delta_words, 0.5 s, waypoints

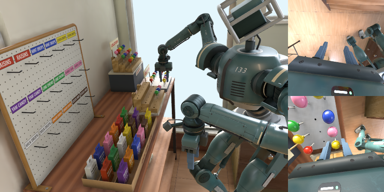R 86 612 1475, 0 100 0, 97 0 -24, 33. L 121 562 625, 0 100 0, 42 0 91, 53. Base. Camera 686, -4 44 90, 100 9 0

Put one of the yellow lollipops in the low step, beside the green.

R right 1 up 16 away 1 close 13 L right 0 tipaway 0 B500500500
